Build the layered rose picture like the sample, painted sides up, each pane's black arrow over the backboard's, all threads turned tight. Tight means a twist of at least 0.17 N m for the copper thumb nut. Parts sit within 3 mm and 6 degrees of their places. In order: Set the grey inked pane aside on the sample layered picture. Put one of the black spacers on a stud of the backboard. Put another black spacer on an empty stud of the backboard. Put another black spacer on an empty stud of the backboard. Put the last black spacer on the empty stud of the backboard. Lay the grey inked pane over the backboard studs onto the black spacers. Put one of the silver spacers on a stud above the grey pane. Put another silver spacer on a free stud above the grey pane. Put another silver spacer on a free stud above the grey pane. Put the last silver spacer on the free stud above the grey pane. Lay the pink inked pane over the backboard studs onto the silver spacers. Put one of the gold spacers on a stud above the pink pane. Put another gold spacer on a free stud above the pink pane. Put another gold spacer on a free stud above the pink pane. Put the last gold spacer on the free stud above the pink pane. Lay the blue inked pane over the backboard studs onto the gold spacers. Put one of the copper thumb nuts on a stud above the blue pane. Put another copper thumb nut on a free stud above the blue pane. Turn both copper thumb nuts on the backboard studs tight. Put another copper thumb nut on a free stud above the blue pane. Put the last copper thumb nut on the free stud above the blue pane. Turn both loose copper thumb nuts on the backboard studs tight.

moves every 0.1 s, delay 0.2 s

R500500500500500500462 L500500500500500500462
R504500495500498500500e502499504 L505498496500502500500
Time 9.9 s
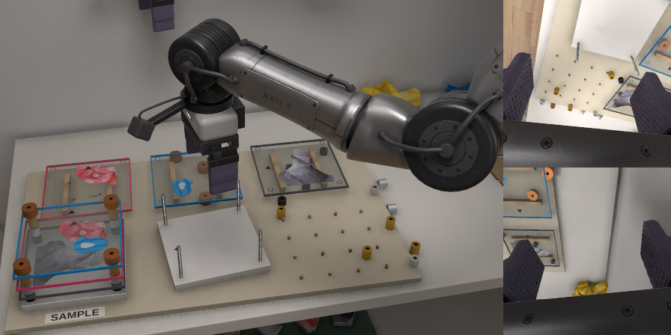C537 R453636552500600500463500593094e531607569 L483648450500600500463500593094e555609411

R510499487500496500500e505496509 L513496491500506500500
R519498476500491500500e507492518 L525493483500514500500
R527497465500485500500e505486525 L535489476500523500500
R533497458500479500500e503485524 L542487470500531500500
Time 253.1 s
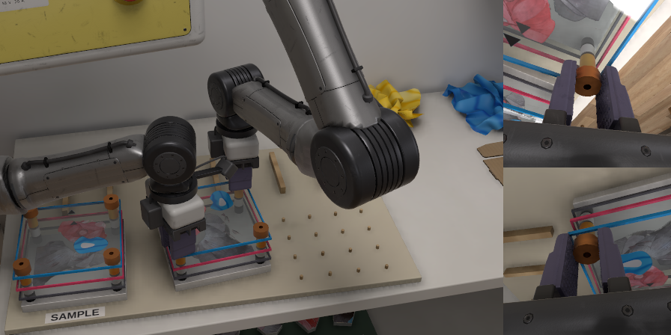C537 R492683487500600500521500402023e531619417 L470683446500600500551500414023e389647439

R500500500500496500500 L501500501500550499500
R500500500500475500500e529497519 L501500501500563499500e501491554
R500500500500452500500 L501500501500564499500
R501499501501439500500 L501500500500565500500
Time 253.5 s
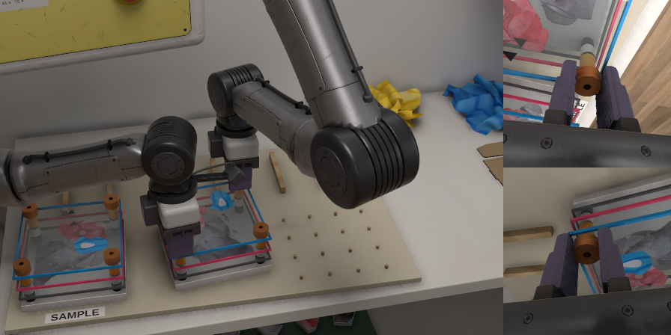C537 R492683487500600500523500403023e532619417 L470683446500600500521500402023e389646447

R501500500500437500500e554492557 L501500500500565500500
R501500500500437500500 L501500500500563500500
R501500500500438500500 L501500500500562500500e510486531
R500499499500439500500 L501500500500561500500e505493513
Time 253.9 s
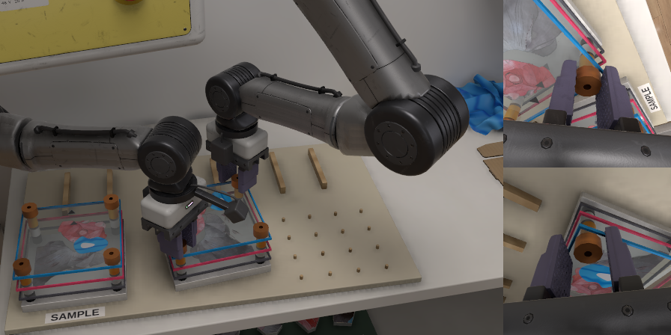C537 R492683487500600500583500444035e552617435 L470683446500600500437500422023e391641468

R500500499499440500500 L500500500500560500512e499501498
R500500500499439500500 L500500499500542500500e497503494
R500500500500438500500
R500500500500437500500 L500500500500484500500
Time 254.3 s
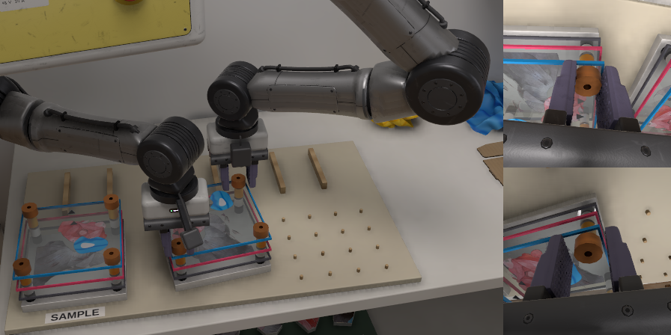C537 R492683487500600500596500528035e565613459 L470683446499600500400499497023e394637475

R500500500500437500500 L500500500500456500500
R500500500499436500500 L500500499500440500500
R500500500499436500500 L500500499500437500500
R500500500500437500500 L500500500500437500500
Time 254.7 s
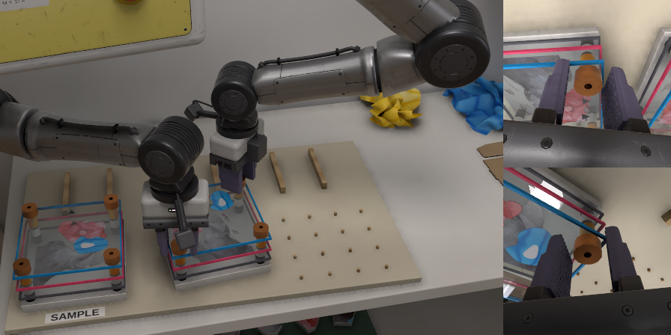C537 R492683487500600501539499592035e569610477 L470683446500600500401499485035e392640468

R500500500500437500500 L499500500500436500500
R500500500500437500500 L500500500501436500500
R500500500500436500500 L500500500501436500500
R500500500500436500500 L500500500500437500500
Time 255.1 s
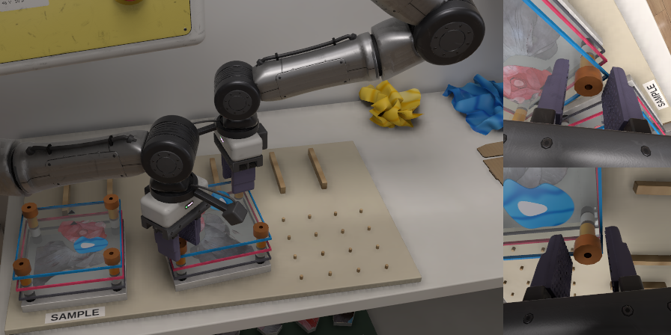C537 R492683487500600500453500588035e569608490 L470683446500600499450499414035e389646448

R500500500500436500500 L500500499500437500500
R499500500500437500500 L501500500500437500500
R500500500500437500500 L501500500501437500500
R500500500500436500500 L500500500500436501500e518489455
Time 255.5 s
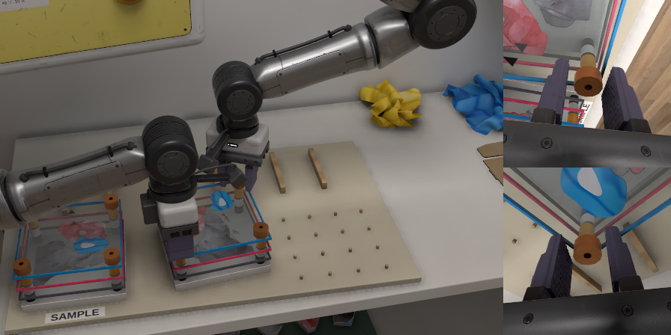C537 R492683487500600500402500518035e567607499 L470683446500600499536499407035e391646426

R500500500500438500479 L500500500500436500500
R500500500500457500500 L501500501500437500500
L501499500501437500500e525480461
R500500499499516500500 L501499500501437501500
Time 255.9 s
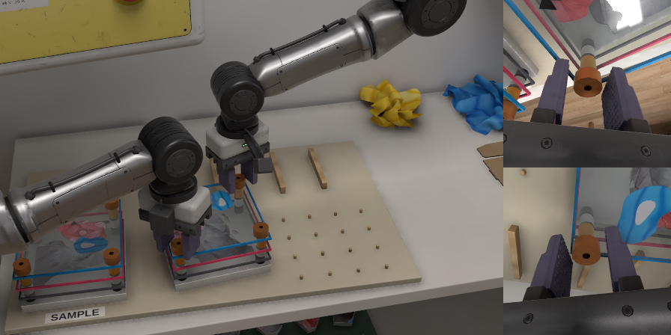C537 R492683487500600501430500428035e564605508 L470683446500600499598499481035e401640402

R500500500500544500500 L500500500500437500500e527477467
R500500500500560500500 L500500500500437500500
R500500499500564500500 L500500499500436500500e530473473
R500500499500563500500 L501499499501437500500e528473479
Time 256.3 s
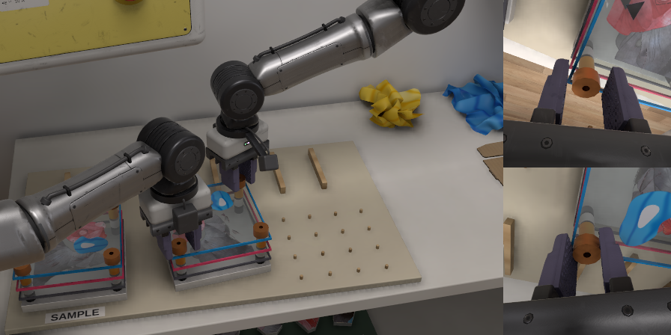C537 R492683487500600500418500443025e565606506 L470683446500600500583500556035e409633392

R500500499500562500500 L500499500501439501500e516484489
R500500499500562500500 L500499500500440500500e506494496
R499500499500561500500 L499500501500440500479e500501500
R499500499500562500500 L500500500500454500500e501500499
